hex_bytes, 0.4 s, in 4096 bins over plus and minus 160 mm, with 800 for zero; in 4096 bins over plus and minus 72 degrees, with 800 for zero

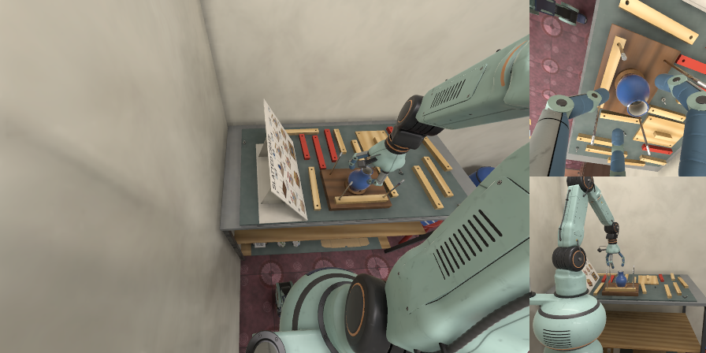R 347 522 341, 2 100 4, 14 -4 99, 75, tips 0 -21 146, 50 29 147, -50 29 147. Base. Camera 737, 0 84 54, 100 0 0

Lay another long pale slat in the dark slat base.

C6D96390481B7F1BC2789800800800800800800800800800800800800
